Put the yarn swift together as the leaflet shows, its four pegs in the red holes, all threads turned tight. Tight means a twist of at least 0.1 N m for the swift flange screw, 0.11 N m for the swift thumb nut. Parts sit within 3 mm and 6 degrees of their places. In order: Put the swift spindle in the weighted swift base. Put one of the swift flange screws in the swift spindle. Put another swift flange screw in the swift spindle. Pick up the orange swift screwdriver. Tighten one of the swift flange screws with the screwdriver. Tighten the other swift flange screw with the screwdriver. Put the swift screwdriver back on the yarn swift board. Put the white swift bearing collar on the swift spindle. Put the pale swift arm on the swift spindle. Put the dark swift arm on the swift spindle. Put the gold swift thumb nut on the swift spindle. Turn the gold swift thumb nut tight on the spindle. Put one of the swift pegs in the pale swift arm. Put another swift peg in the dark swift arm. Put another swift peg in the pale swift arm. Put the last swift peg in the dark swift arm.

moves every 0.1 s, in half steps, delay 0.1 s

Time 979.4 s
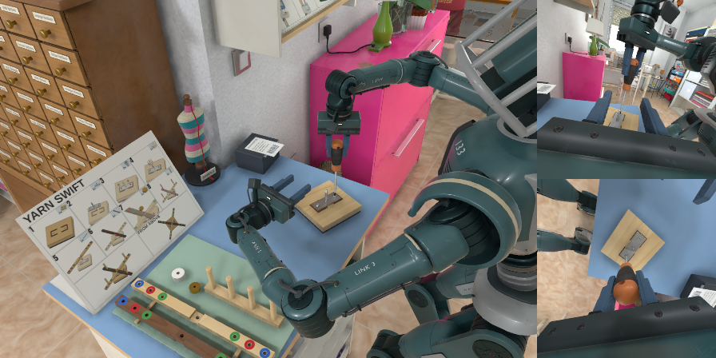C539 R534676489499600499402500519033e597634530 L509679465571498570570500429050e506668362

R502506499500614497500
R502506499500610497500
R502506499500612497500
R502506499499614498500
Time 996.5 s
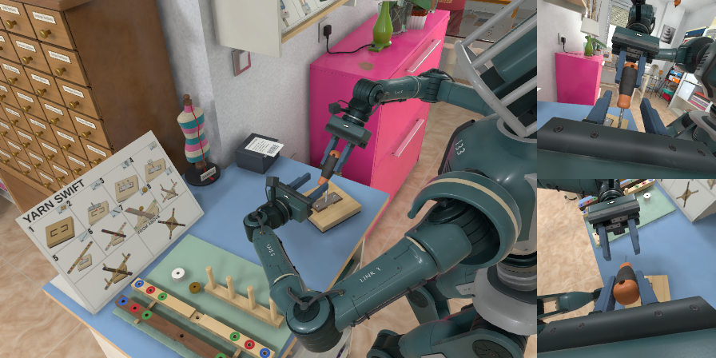C539 R527673471453576455430499571033e611653539 L520675462571498570570500429050e508666354

hold
L508504509
L517508520500498500500
L525508526
L526502528
L524500525
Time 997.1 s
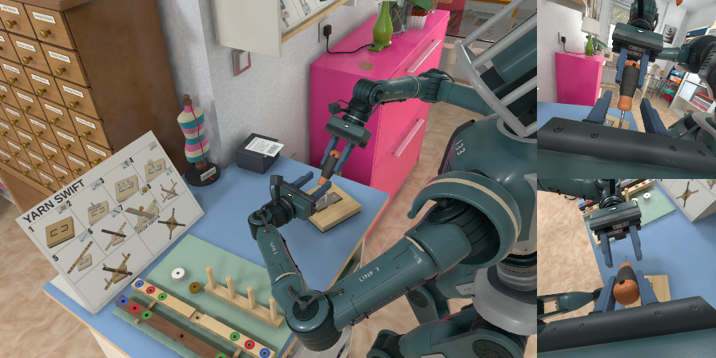C539 R527673471453576455430499571033e611653539 L524676466571498571571500429050e508668357

L517500517
L511500509
hold
hold
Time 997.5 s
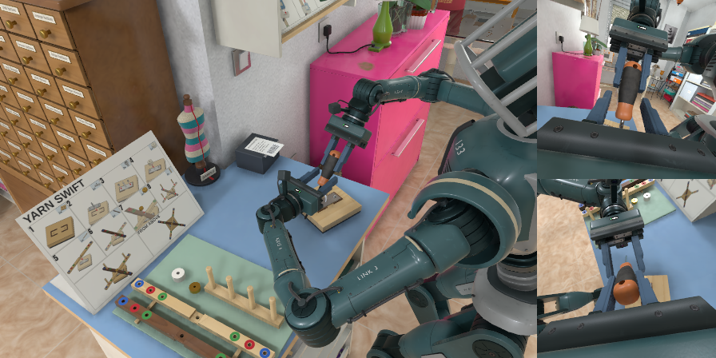C539 R527673471453576455430499571033e611653539 L527676469571498571571500429050e508669358

L498500501500500500460
L500500500500500500460
L500500500500500500460
L499500498500500500460
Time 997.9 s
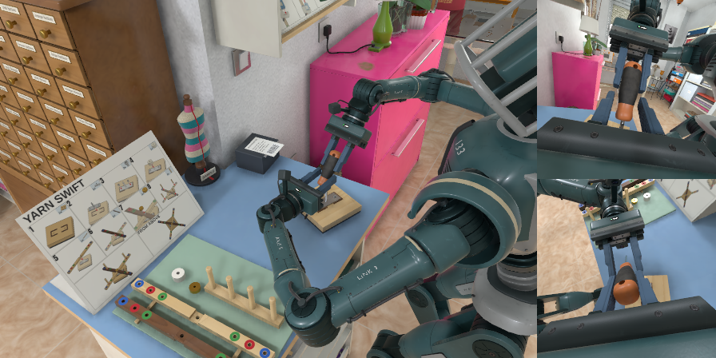C539 R527673471453576455430499571033e611653539 L527676469571498571571500429032e508669358

hold
hold
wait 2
R500500500500500500522
hold
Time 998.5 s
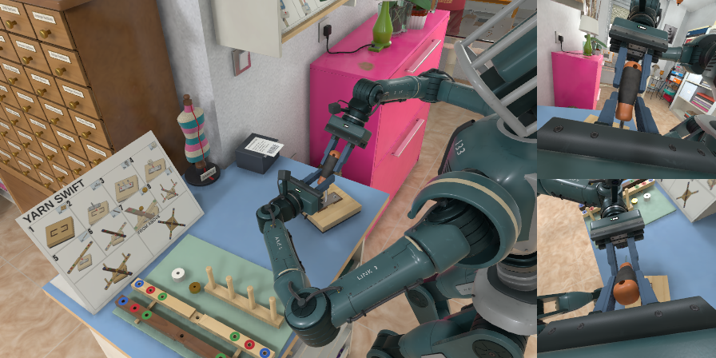C539 R527673471453576455430499571033e611653539 L527676469571498570570499429030e508669358

hold
hold
hold
hold
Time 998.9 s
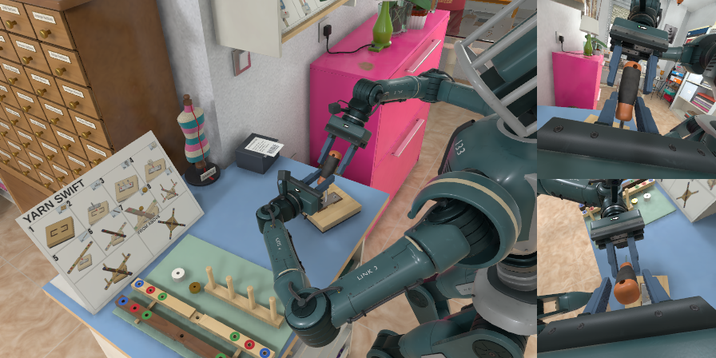C539 R527673471453576455430499571055e611653539 L527676469571498571571500429030e508669358

R505492506
R513480512
R526460525
R539442540
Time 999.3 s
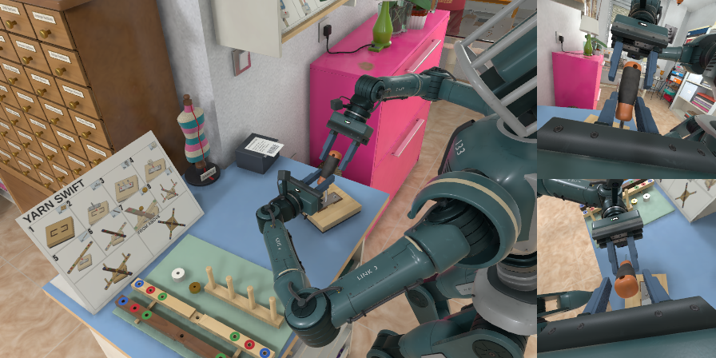C539 R530668473453576455430499571055e613651541 L527676469571498571571500429030e508669358

R555446558502506499500 L494500500498496501500
R564468572502514499500 L480500498496490501500
R569488578499520498500 L459502493492482499500e500478479
R570498582499522498500 L440506488486474496500
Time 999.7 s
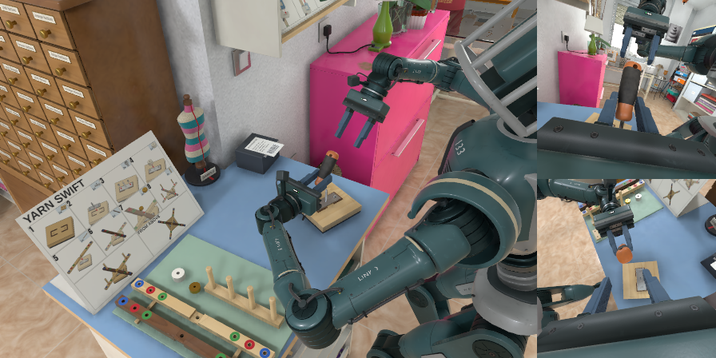C539 R541661486450576459435499576055e624648546 L524677469567499574574498433030e508669357

R572502584499522498500 L427508486482468497500
R570504582500522497500 L425510486482466497500
R572506584502522499500 L427512486482464497500
R570510582500522500500 L430514486482464497500
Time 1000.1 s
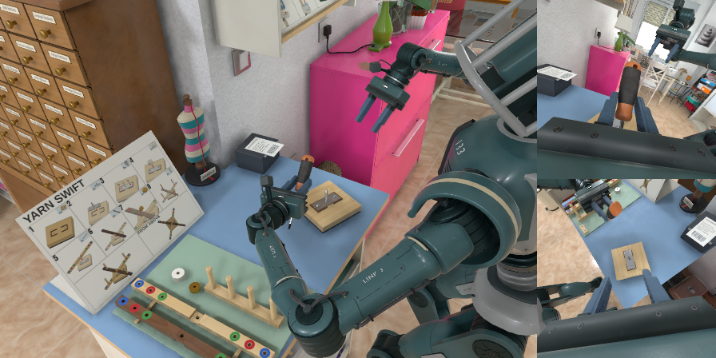C539 R558661505443576468450499587055e654648549 L507679466545510589589488456030e509661348

R570516582499524498500 L433516486482466497500
R569520583500524497500 L436518486482466497500
R565520579500524497500 L434520485482464497500
R558518571500522500500 L436520484482464497500
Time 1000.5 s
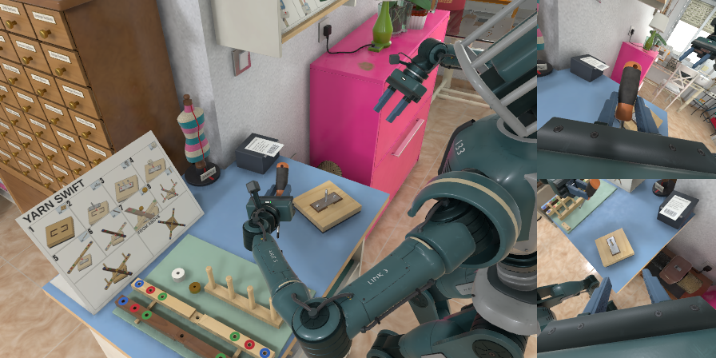C539 R572664521440576477464500593055e673646545 L495682464525521595596482479030e510658345

R544514554500516500500 L437520485482466497500
R530510538502512499500 L439522484482464497500
R517506520 L439526484482464497500
R507502508500502500500 L442526484482466497500
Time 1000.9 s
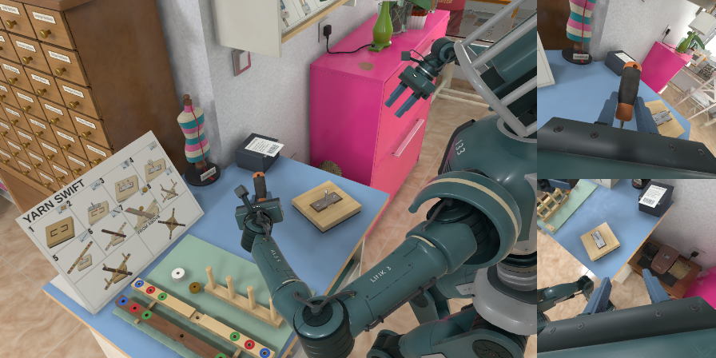C539 R581667531438577484475500597055e688642539 L481687461500533594598480507030e511653342

R501502502 L444524484482468497500
L453520485485470497500
L460518487487474498500
L463518487489478496500
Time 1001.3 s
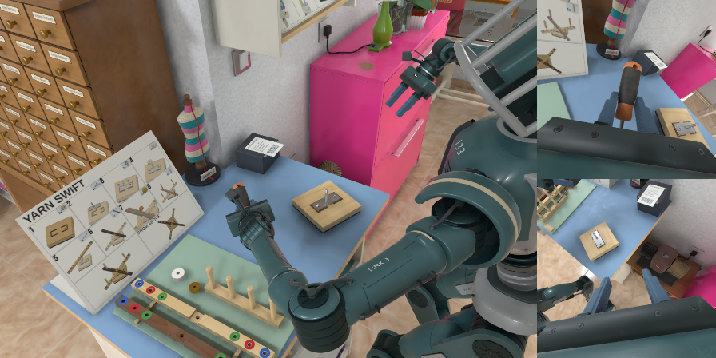C539 R581667531437576484475500597055e689642538 L470693458478545586592481533030e508643344

Re500502500 L468516488490482498500e488462520
L472516489490484498500e490482513
L474514491490484498500e495504507
Re500496500 L470520489490480498500e497520503
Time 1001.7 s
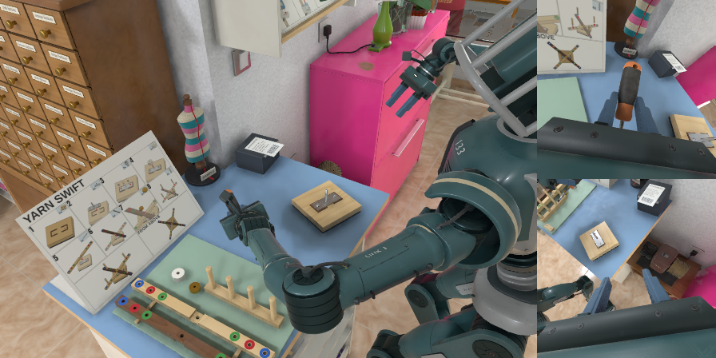C539 R581667531438577484475500597055e689642538 L463696456469552580587482546030e507640347

L459524485487474498500
L448532479485466497500
L445538479482464497500
L444540477482464497500
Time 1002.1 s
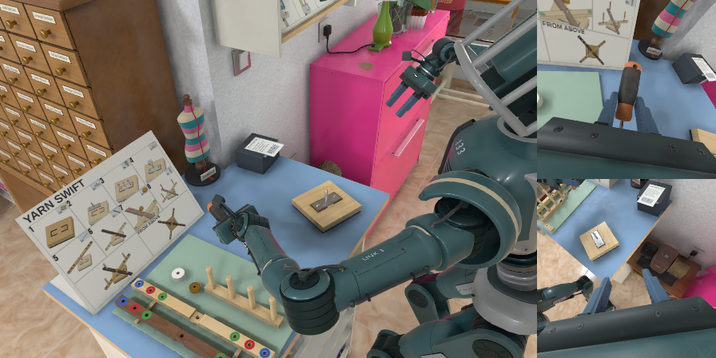C539 R581667531438577484475500597055e689641538 L453703452453561564574487566030e505645351

L445544479482466497500
L446548477482466497500
L455548481485468497500e484512546
L464542483487474498500
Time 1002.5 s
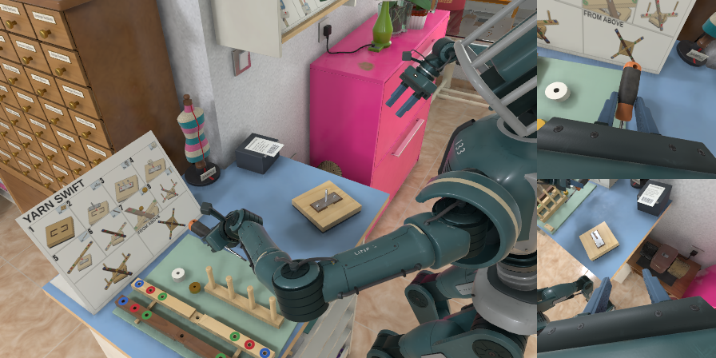C539 R581667531438577484475500597055e689641538 L442711448442568546558495581030e502647357

L475530490490482498500
L486520493493490498500
L495508497497496500500
hold
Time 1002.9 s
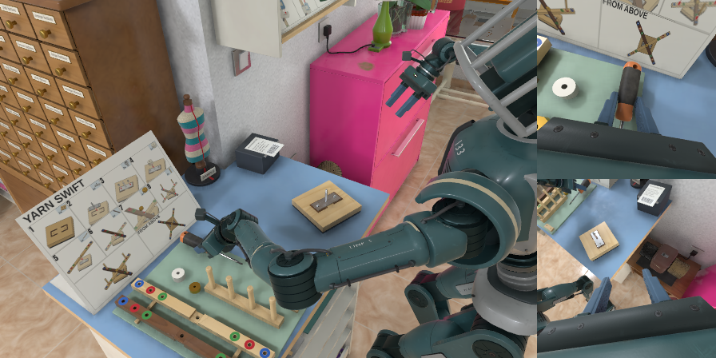C539 R581667531438577484475500597055e689642538 L438718446438571534548499588030e500649365

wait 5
L500500500
L500502503
L498504504
L500508503
L501510502
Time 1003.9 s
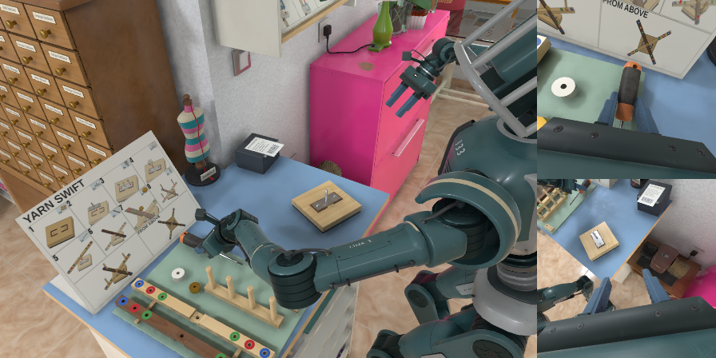C539 R581667531438577484475500597055e689642538 L438718447438571534548499588030e500650365

L500508500
L500506500
L500506500
L501506502
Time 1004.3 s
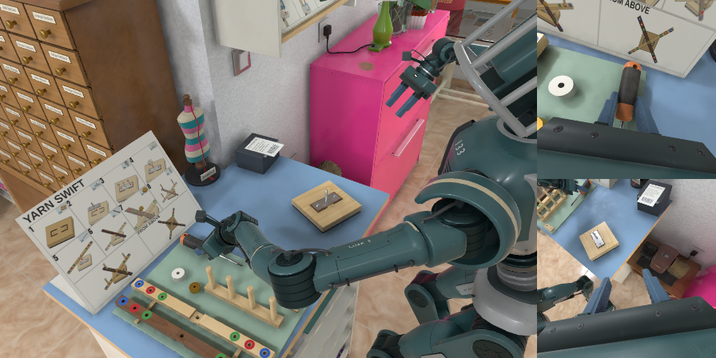C539 R581667531438577484475500597055e689642538 L437720447438571534548499588030e500651366

L501504502
L501506502
L501508502
L500500500
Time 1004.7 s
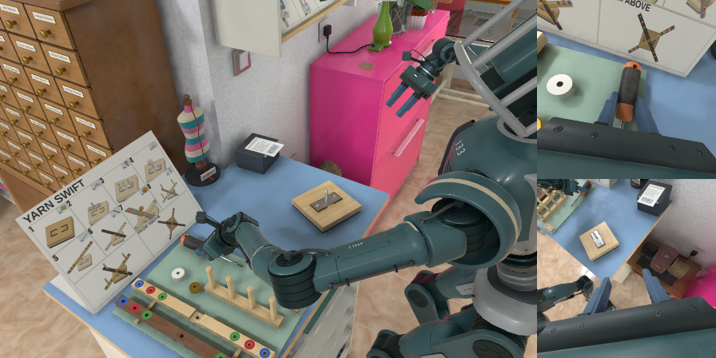C539 R581667531437576484475500597055e689642538 L437720447438571534548499588030e500651366

hold
hold
hold
hold
hold
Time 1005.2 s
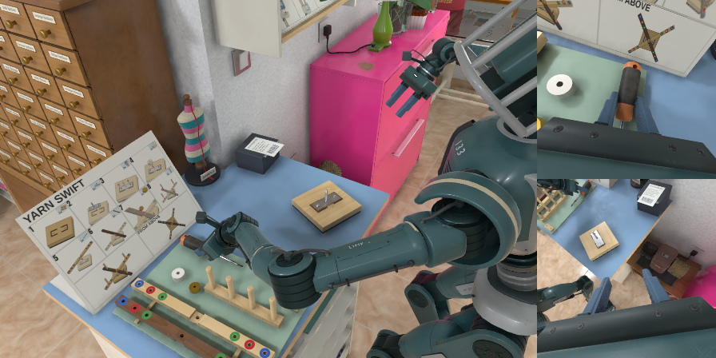C539 R581667531438577484475500597055e689642538 L437720447438571534548499588030e500651366

L501500502500500500520
hold
L500500500
hold
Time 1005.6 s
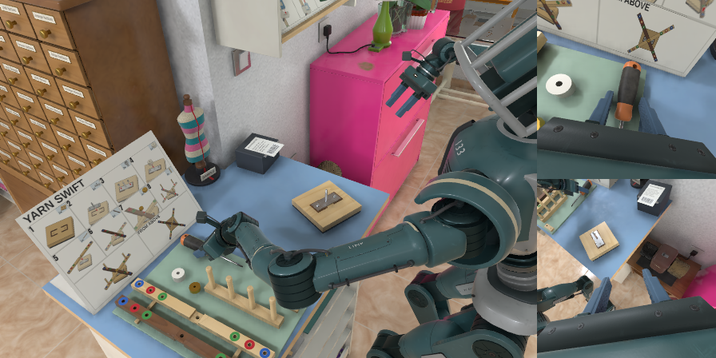C539 R581667531438577484475500597055e689642538 L438720447438571534548499588050e500651366

hold
hold
L506488498
L509474495499500498510
L503468492499496498500
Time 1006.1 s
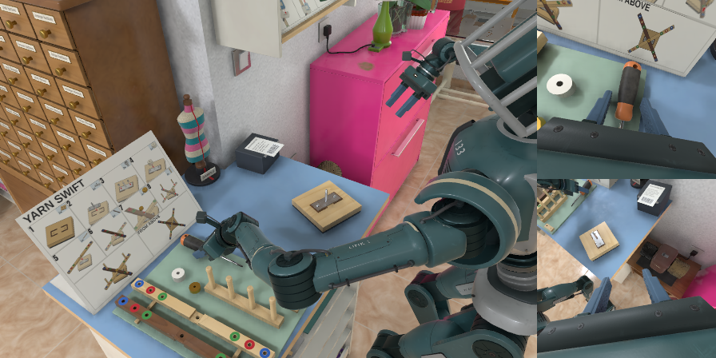C539 R581667531438577484475500597055e689642538 L438720447438571534548499588050e500651365

L497468490499490496500
L489462481498482494500
L483452467496474493500
L477454454498470491500
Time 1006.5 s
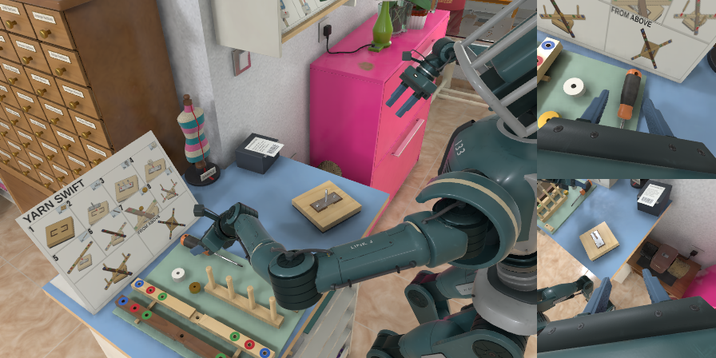C539 R581667531438577484475500597055e689642538 L438712444438573529542499591060e501648363

L471466448498468491500
L468482441497468490500
L468498441497470490500e498490504
L473514447496474493500
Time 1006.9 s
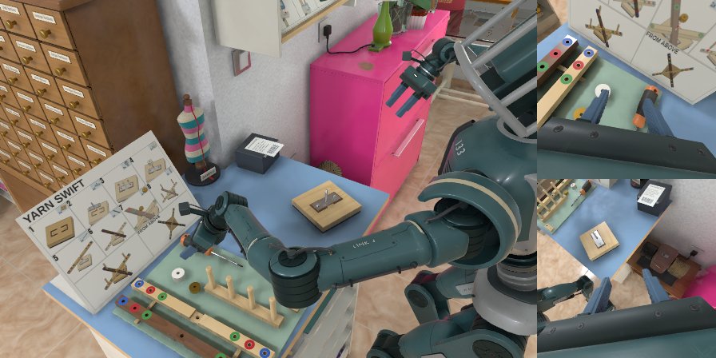C539 R581667531438577484475500597055e689642538 L432705433438578513520499598060e501645362

L479526460498478494500
L488528474499484496500
L494520487499490498500
L498510494
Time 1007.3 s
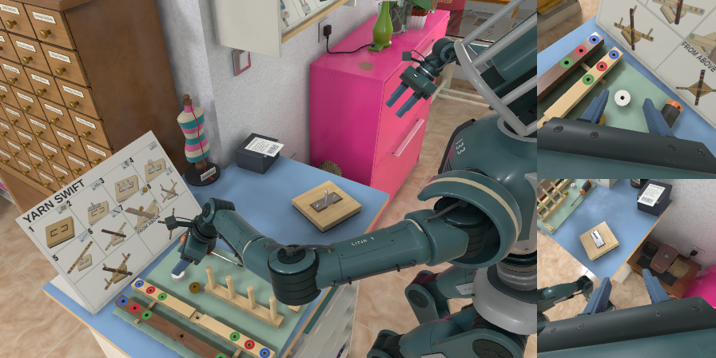C539 R581667531438577484475500597055e689641538 L427709424441581501503500600060e500645364

hold
hold
hold
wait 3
L496512501502500499500
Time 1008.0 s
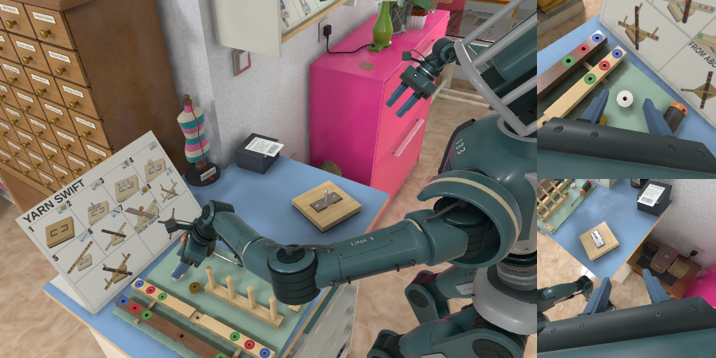C539 R581667531438577484475500597055e689641538 L426710424441581500502501600060e500645364

L493526501
L490536501
L489538499
L490532501
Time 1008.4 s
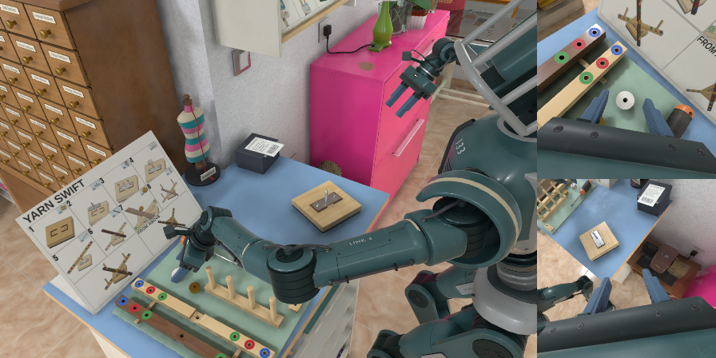C539 R581667531438577484475500597055e689641538 L424717424441581501502500600060e500648367

L493524501
L497510500
hold
L500500500
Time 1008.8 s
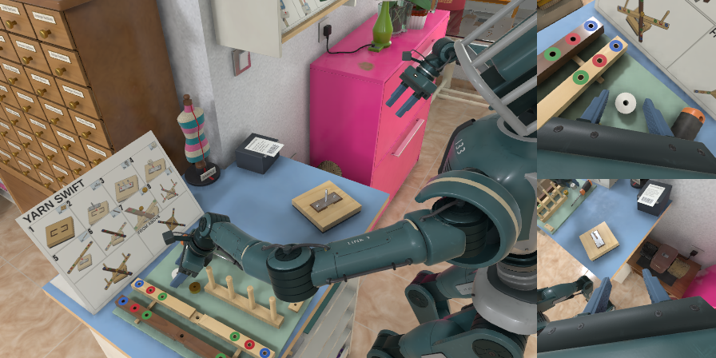C539 R581667531438577484475500597055e689641538 L423720424441581501502500600060e500650368

L500500500500500500460
L500500500500500500460
L500500500500500500460
L500500500500500500460
L500500500500500500460
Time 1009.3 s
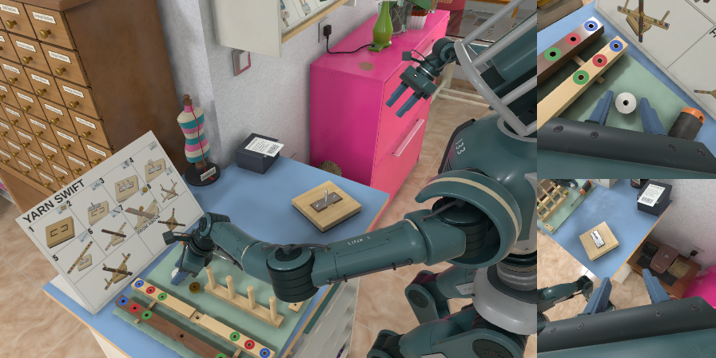C539 R581667531438577484475500597055e689641538 L423720424441581501502500600037e500650368

hold
hold
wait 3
L500494500
L501488502
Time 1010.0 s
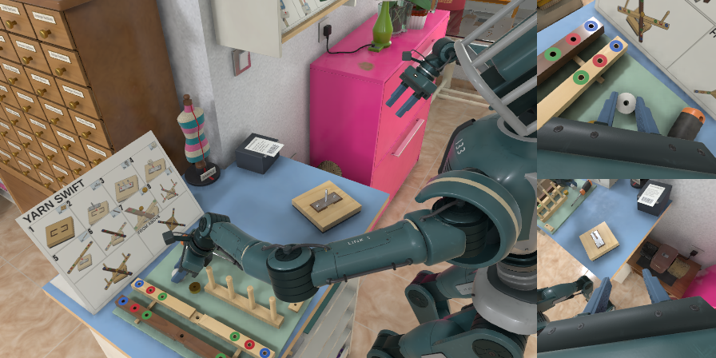C539 R581667531438577484475500597055e689641538 L423720424441581501502500600031e500650368

L508478506500502500500
L519470513500504500500
L541454526500510500500
L559444539500516500500
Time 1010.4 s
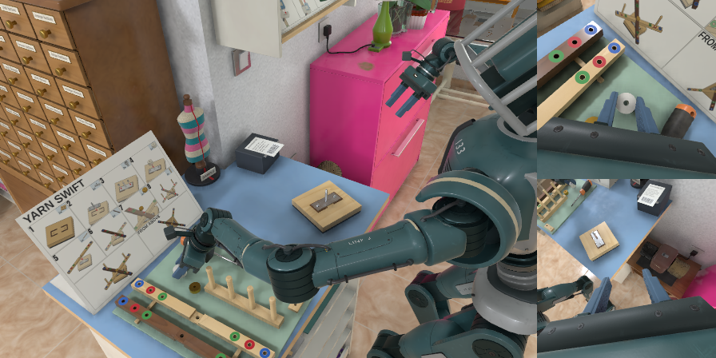C539 R581667531438577484475500597055e689641538 L426714426441581502504500600031e500647365

L572444547500518500500e503470479
L577452550502520499500
L582458553502520499500
L587462555499522498500
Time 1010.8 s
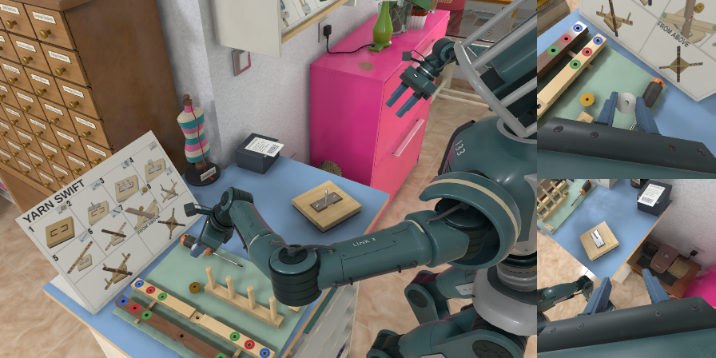C539 R581667531438577484475500597055e689642538 L442703435442581511518500598030e501642361

L588468556499522498500
L588474556500524500500
L589478558500524500500
L589480558500524500500e494490524
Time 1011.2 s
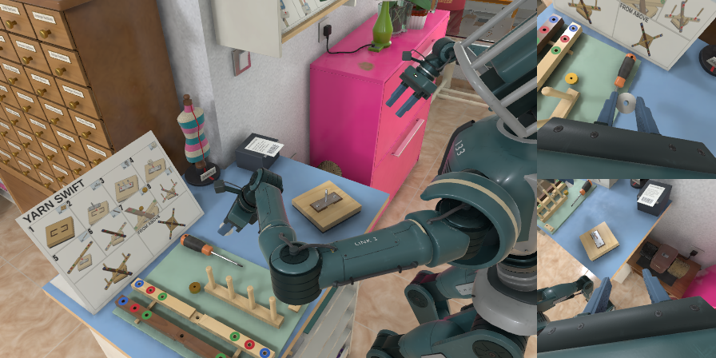C539 R581667531438577484475500597055e689642538 L461697447444581520534500594031e500641363

L589484558499522498500e492486533
L590486560502524499500e492490533
L591488557502524499500e493492541
L592490558500524500500
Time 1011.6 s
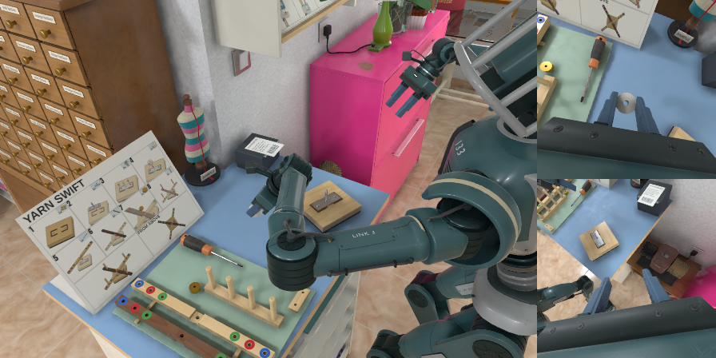C539 R581667531438577484475500597055e689642538 L481693459449581530550500587031e499638370

L593494560499522498500
L592498558499522498500
L593502557500522500500
L591504557502522499500e500500571
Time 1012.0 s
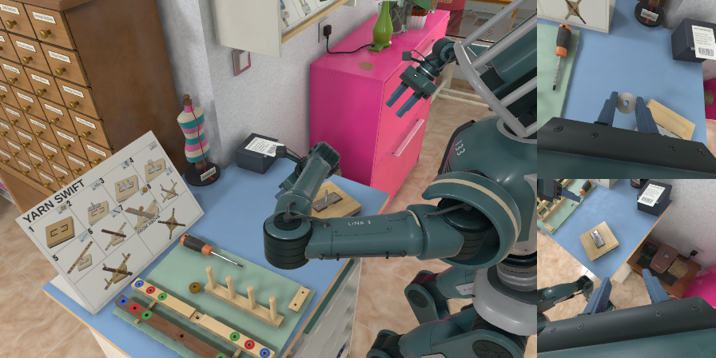C539 R581667531438577484475500597055e689642538 L501692471455581537564501577031e498639383

L591510557502520499500e503504574
L589516555500520500500e507508579
L580522547500516500500e509514572
L564524540502512499500e512516561
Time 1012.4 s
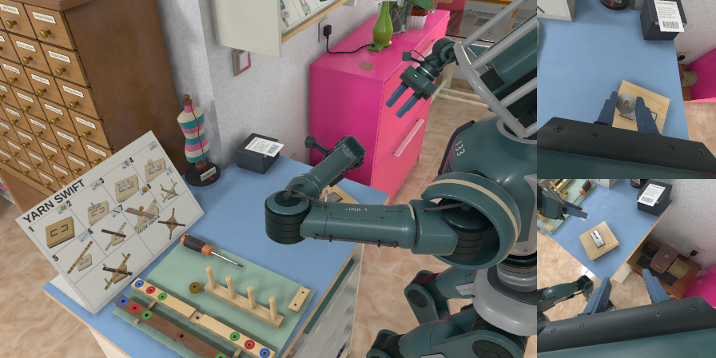C539 R581667531438577484475500597055e689642538 L520694482461581543574500567031e499640399

L538526523502508499500e507516533
L516524510500504500500
L504514502500502500500
hold
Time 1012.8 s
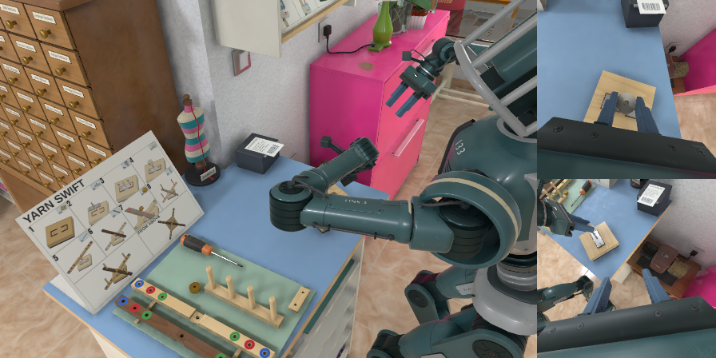C539 R581667531438577484475500597055e689641538 L527699486463581545577500563031e500643404

L500500500
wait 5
L500502497
L502506496
L500510497
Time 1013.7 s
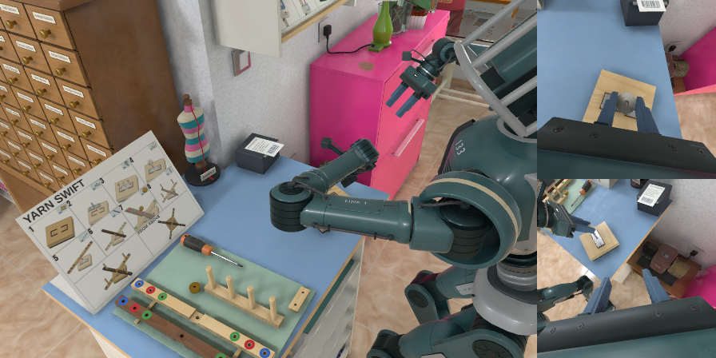C539 R581667531438577484475500597055e689641538 L527700486463581546577500563030e500643404

L500510500
L500510500
L500512500
L500512500
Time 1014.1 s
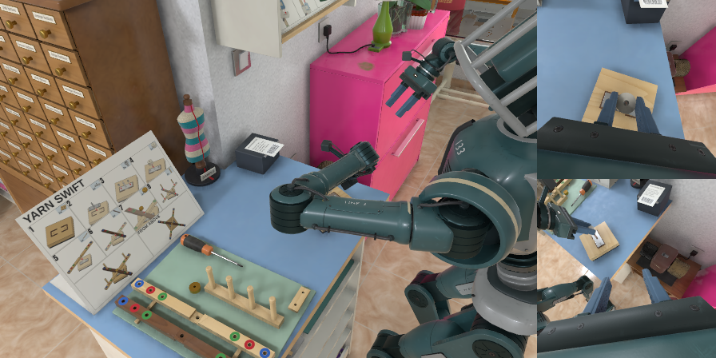C539 R581667531438577484475500597055e689641538 L527702486463581546577500563030e500645404

L500510500
L500508500
L500506500
L500506500
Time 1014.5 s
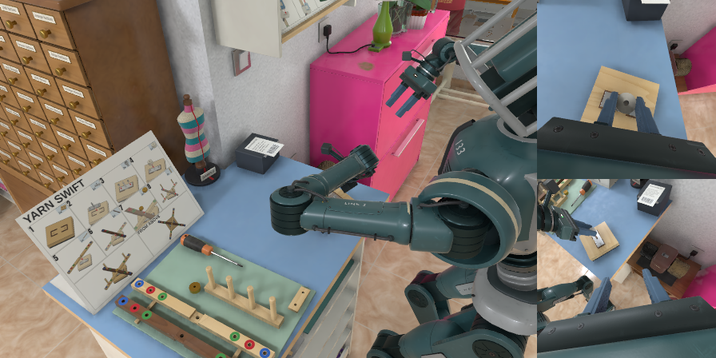C539 R581667531438577484475500597055e689641538 L527704486463581546577500563030e500646404

L500506500
L500506500
L500506500
L500508500
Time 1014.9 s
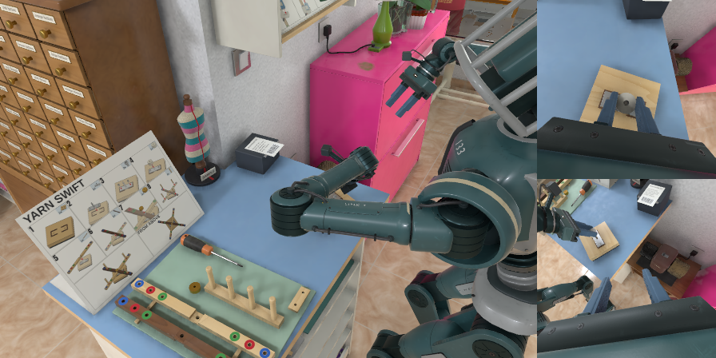C539 R581667531438577484475500597055e689641538 L527705486463581546577500563030e500647404

L500512500
L500512500
L500512500
L500512500
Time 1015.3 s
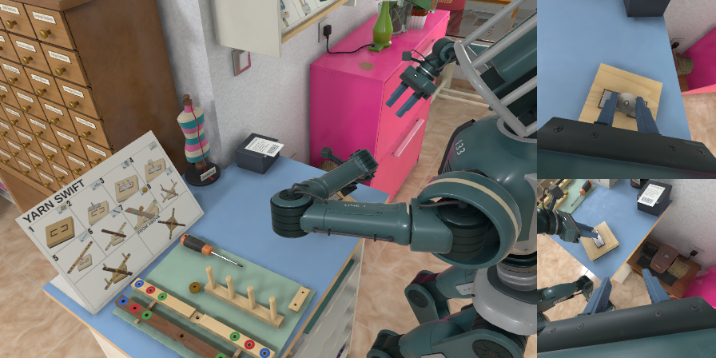C539 R581667531438577484475500597055e689641538 L527708486463581546577500563030e501648404

L500512500
L500510500
L500510500
L500512500
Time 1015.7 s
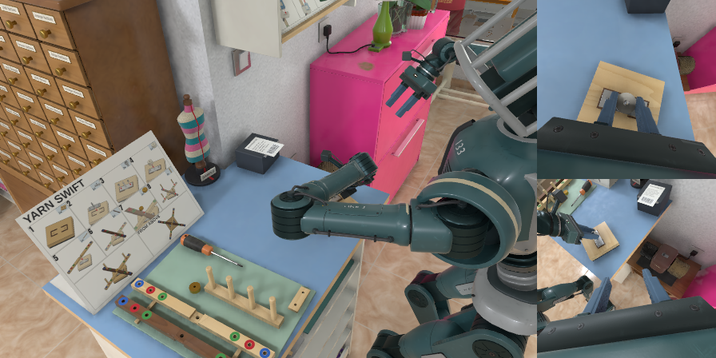C539 R581667531438577484475500597055e689641538 L527710486463581546577500563030e501650404

L500512500
L500512500
L500508500
L500504500
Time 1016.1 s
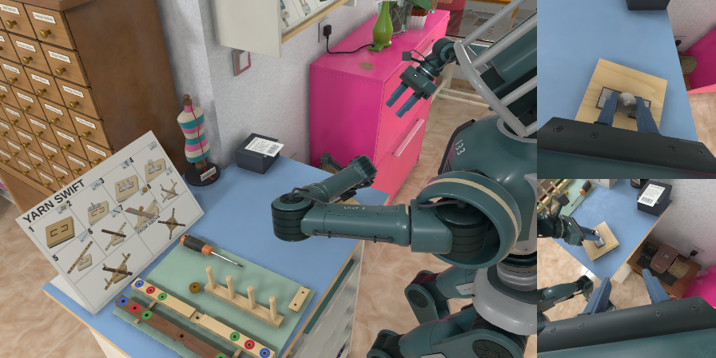C539 R581667531438577484475500597055e689641538 L527713486463581546577500563030e501651404

hold
hold
L500502500500500500517
hold
hold
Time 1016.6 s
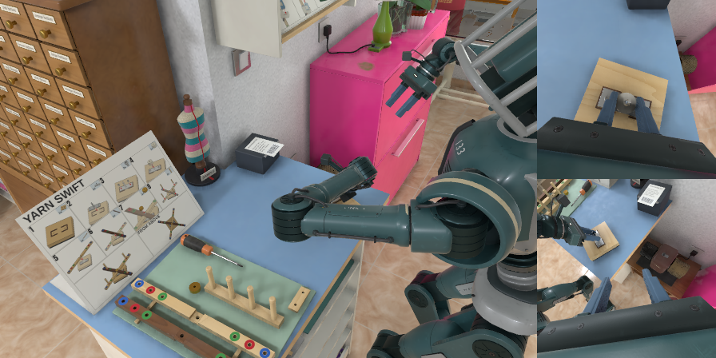C539 R581667531438577484475500597055e689641538 L527713486463581546577500563036e501651404

hold
hold
hold
L502486496e498484501
L503472492
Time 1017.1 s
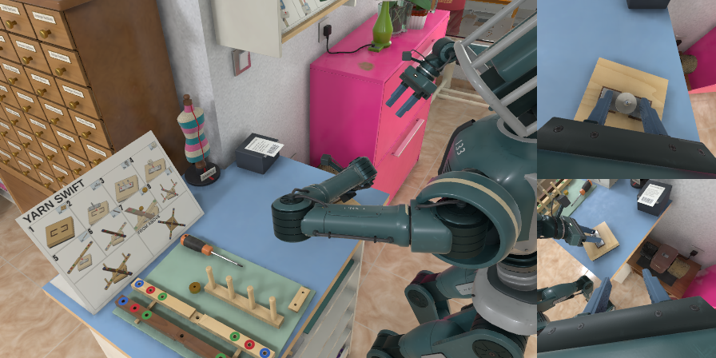C539 R581667531438577484475500597055e689641538 L527713486463581546577500563047e501651404

L501462492500500500503
L494456487500498500500
L479442473500496500500
L467428455498494501500
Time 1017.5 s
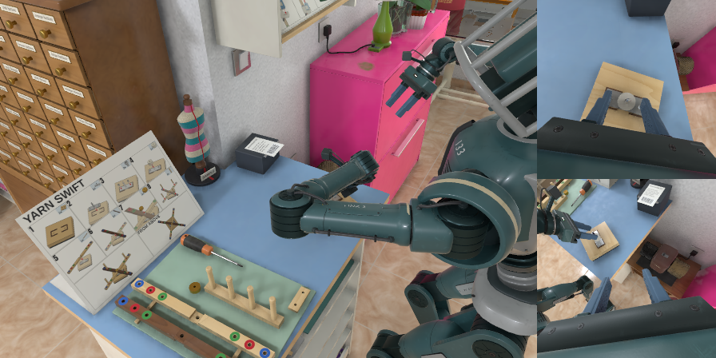C539 R581667531438577484475500597055e689642538 L527704483463581545577500564050e499645400

L454428437498494501500
L448438426499494498500e495462402
L442452420499492498500e500466389
L440460417500492500500
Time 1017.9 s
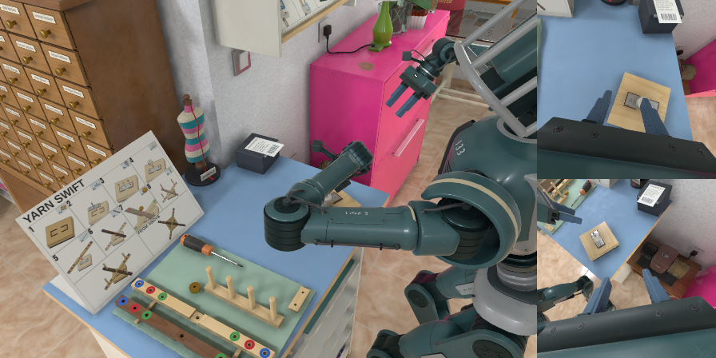C539 R581667531438576484475500597055e689642538 L516690469461581543574500567050e498636380

L437468414500492500500
L435472411500492500500
L435478411500492500500
L435482411497492500500
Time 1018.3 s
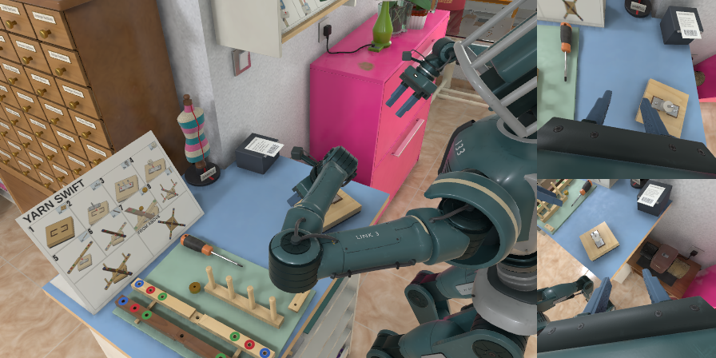C539 R581667531437576484475500597055e689642538 L503683451458581541570500571050e503636354

L433486410497490500500
L433492410500490500500
L433496410500492500500
L435500408498492501500
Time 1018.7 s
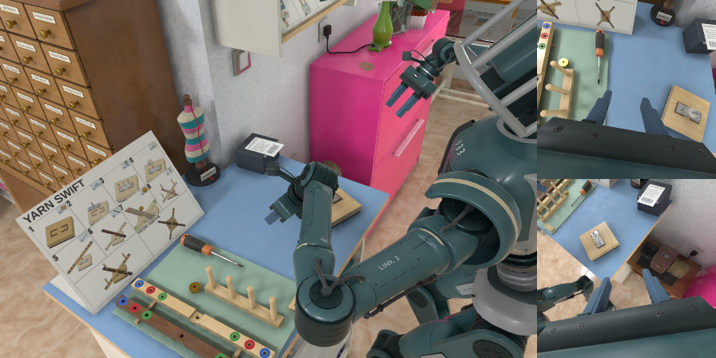C539 R581667531438576484475500597055e689642538 L488681432456581538565500576050e515639335

L436506410498490501500
L435512411500490500500
L435516411499492498500
L436524413499492498500e544510468
